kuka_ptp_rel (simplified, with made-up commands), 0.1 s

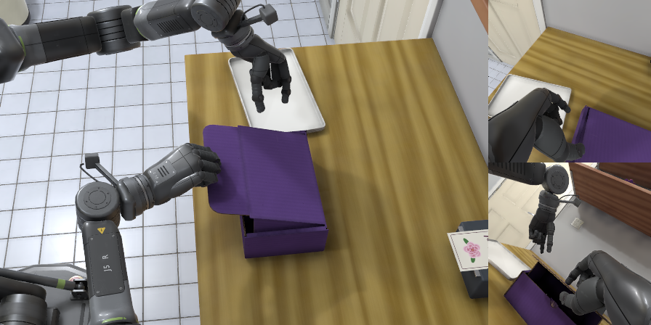R joints 81 23 -93 125 -11 -72 86, 479 90 142, 61 36 -70, 60 36 71, 5, tips 15 32 125, 15 61 125, 6 43 75, -10 40 66, -21 39 59. L joints 66 42 -32 97 53 -96 90, 600 246 150, 12 -60 -79, -67 -64 38, 39, tips 15 -9 125, 15 -84 126, 6 -44 74, -10 -40 66, -21 -39 60. Torso joints 187. Base. Camera 521 -550 1013, 2 60 -80, 100 -3 0

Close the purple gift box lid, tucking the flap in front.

R: PTP_REL {A1 -1.31, A2 0.03, A3 -0.60, A4 -0.19, A5 -2.06, A6 0.08, A7 0.43}
R: GRIP(4.4)
L: PTP_REL {A1 3.15, A2 -3.86, A3 -1.21, A4 -7.05, A5 1.08, A6 -0.92, A7 -2.96}
L: GRIP(39.5)
